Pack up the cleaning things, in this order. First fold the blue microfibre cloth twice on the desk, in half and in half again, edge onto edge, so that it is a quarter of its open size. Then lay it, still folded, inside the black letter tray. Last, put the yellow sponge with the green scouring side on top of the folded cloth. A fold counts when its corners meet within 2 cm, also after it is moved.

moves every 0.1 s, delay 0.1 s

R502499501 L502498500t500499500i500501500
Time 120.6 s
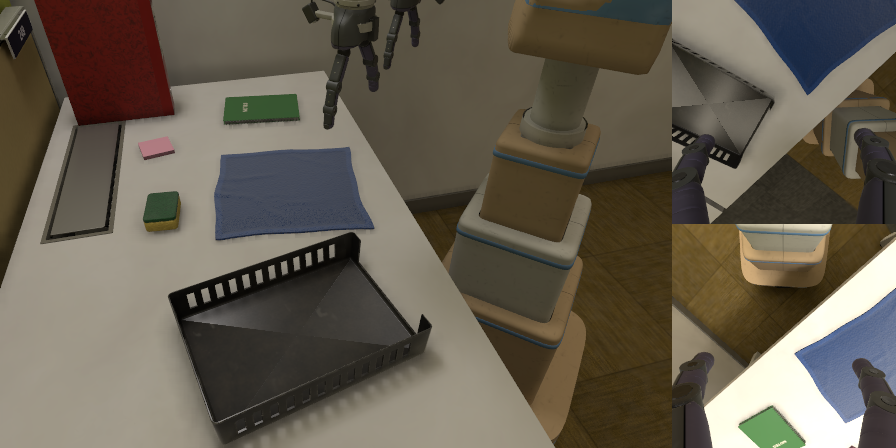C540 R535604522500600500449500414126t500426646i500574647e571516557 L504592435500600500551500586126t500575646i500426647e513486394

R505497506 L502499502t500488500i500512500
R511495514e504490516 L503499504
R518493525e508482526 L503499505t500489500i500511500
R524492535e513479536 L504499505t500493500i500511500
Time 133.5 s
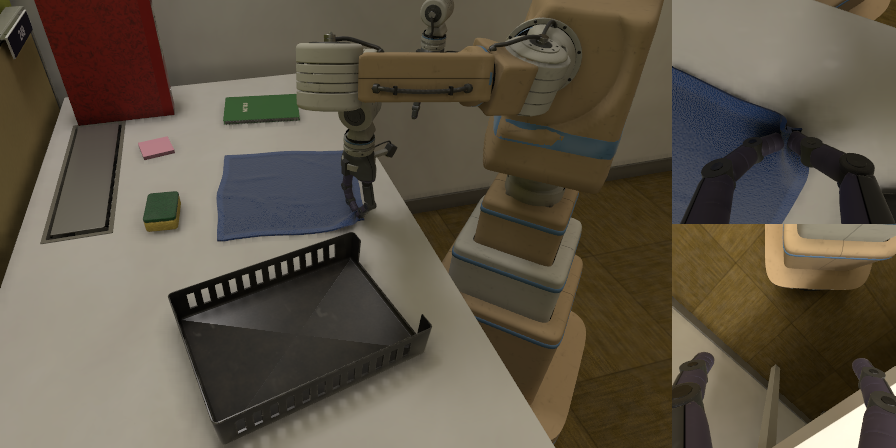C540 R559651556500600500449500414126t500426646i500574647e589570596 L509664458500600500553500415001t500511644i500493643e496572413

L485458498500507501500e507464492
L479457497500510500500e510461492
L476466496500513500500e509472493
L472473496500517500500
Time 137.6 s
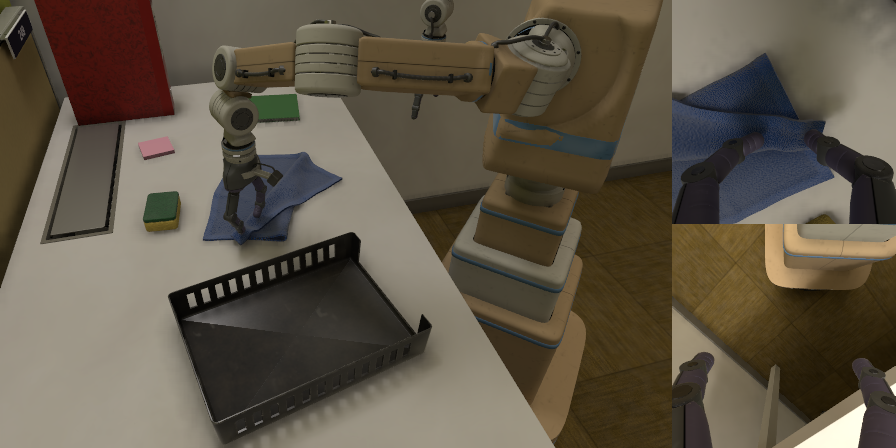C540 R559651556500600500449500414126t500426646i500574647e589570597 L455658445500600500454500411037t500527646i500473647e497568415

L511471509500505500500
L516479515500511501500
L520488520500516502500t500501500i500499500
L523494524500519502500
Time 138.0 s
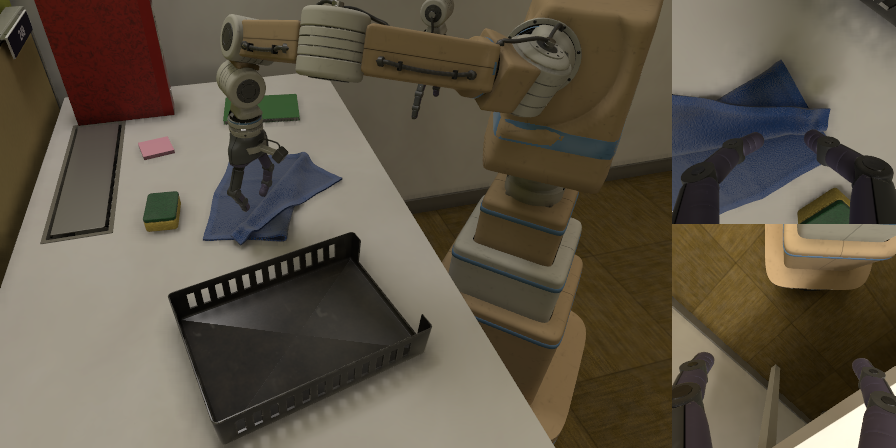C540 R559651556500600500449500414126t500426646i500574647e589570597 L459648449498600501444500417037t500527646i500473647e498561414

L525497526500519501500
L526499527500519501500
L526500527500519501500
L526500527500520500500e499496517
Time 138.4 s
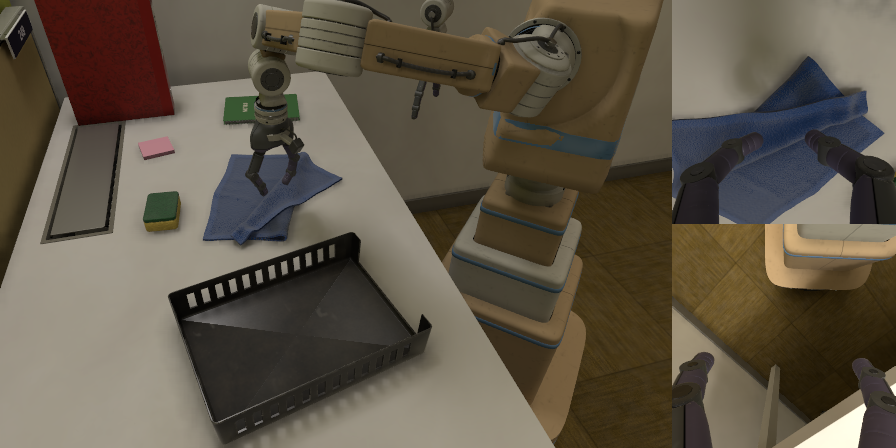C540 R559651556500600500449500414126t500426646i500574647e589570596 L469647459496600501424498435039t500528646i500472647e498559415

L525499527500520500500e500493520
L526499527500519499500e500494521
L527499528500518499500t500501500i500499500e500497523
L529499531499518499500e500499528
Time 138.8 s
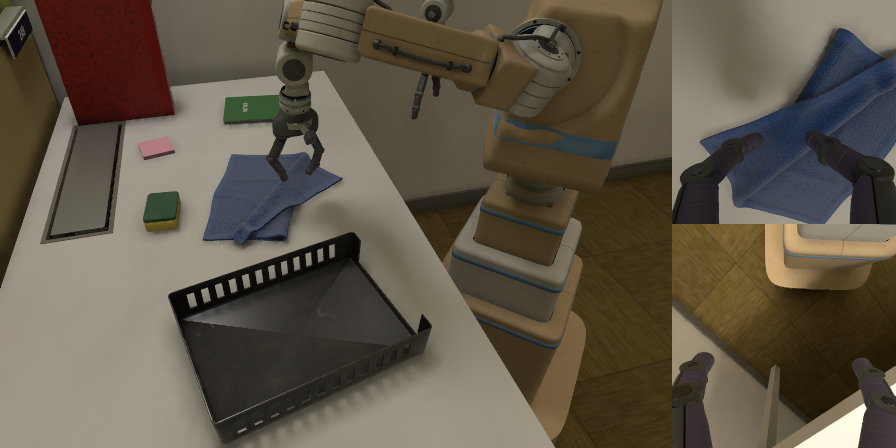C540 R559651556500600500449500414126t500426646i500574647e589570596 L479648471497600501409498458039t500528646i500472647e498557422

L530499533499519499500
L530502533499520499500
L528506530499519498500
L521513521500517498500
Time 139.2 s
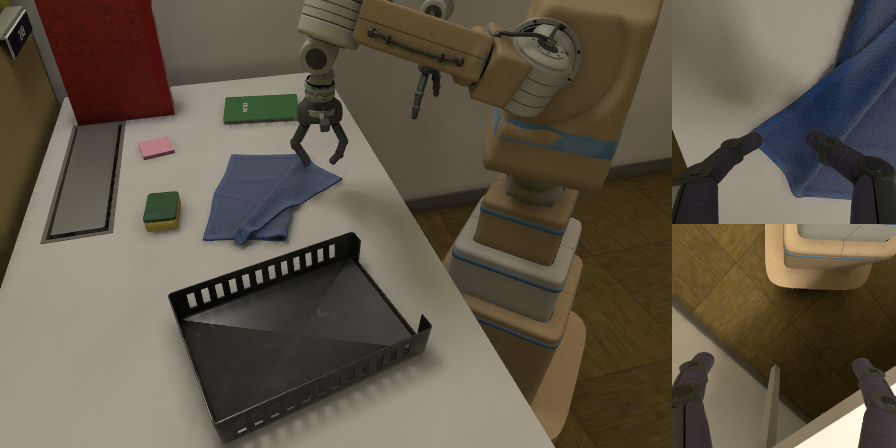C540 R559651556500600500449500414126t500426646i500574647e589570596 L491649484498600500401498484040t500529646i500472647e499556433

R501499500 L513517513500516499500
L506513505500510500500
hold
hold
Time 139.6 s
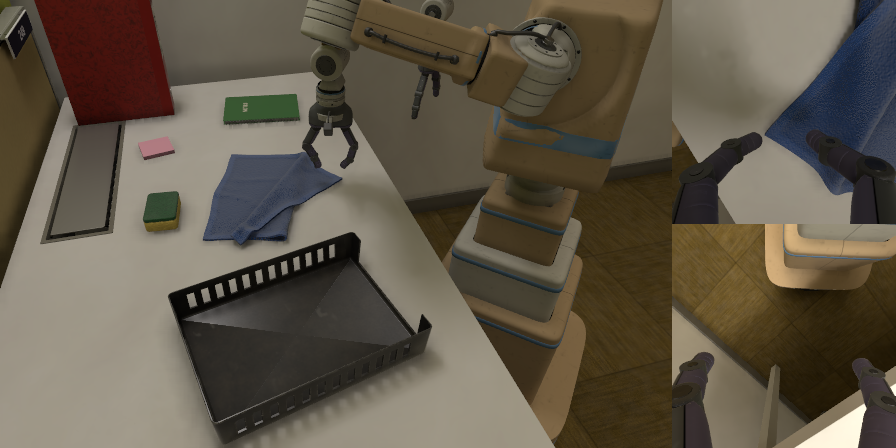C540 R559652557500600500449500414126t500426646i500574647e589570597 L496655489499600500400499503040t500529646i500472647e499559441

hold
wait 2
L500499499
L500499498
hold
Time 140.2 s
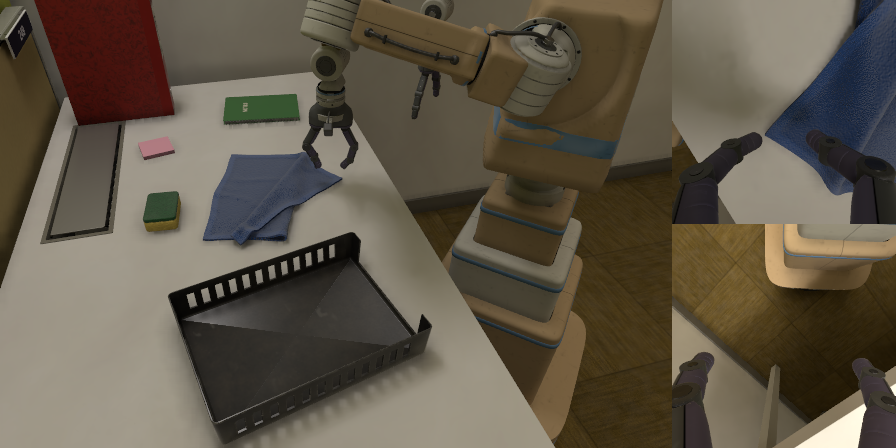C540 R559651557500600500449500414126t500426646i500574647e589570597 L495655489499600500400499502040t500529646i500472647e499560441

hold
L501498500
L500499501
L498505504500498500500
L495513507500495500500
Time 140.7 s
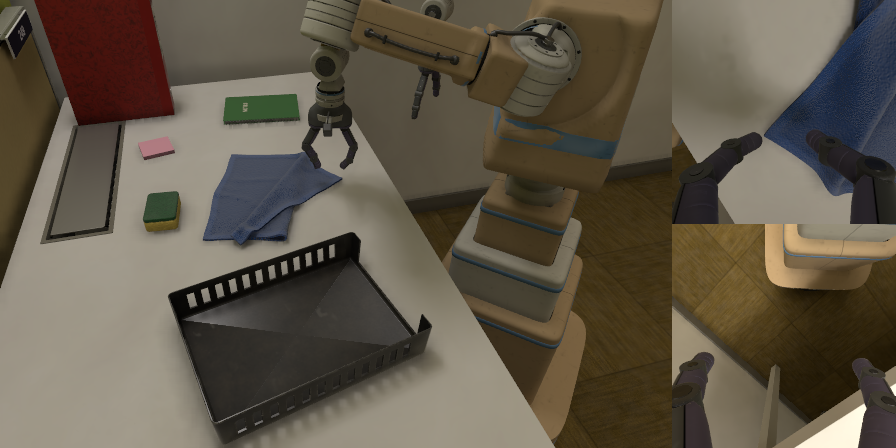C540 R559651556500600500449500414126t500426646i500574647e589570597 L495655488499600500400499502040t500529646i500472647e499560441

L494517508500494500500
L495519506500495500500
L498518504
L499516502
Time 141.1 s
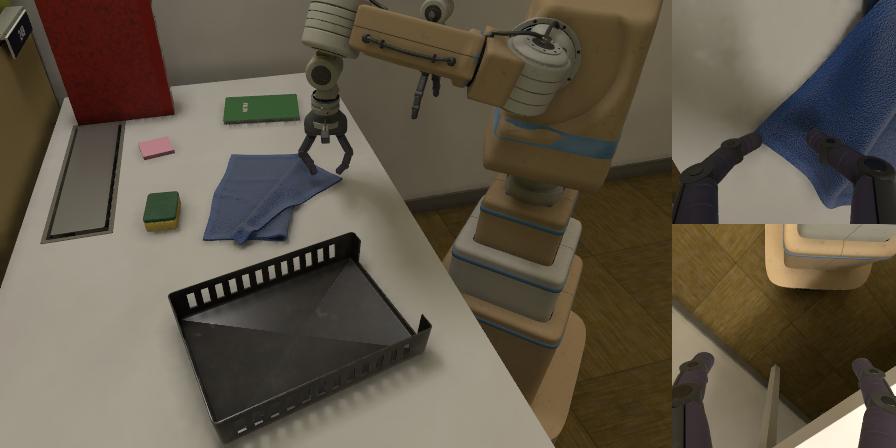C540 R559652557500600500449500414126t500426646i500574647e589570597 L493661491500600499400500496041t500529646i500472647e499565445

L500509500
hold
L500502499
L498502499
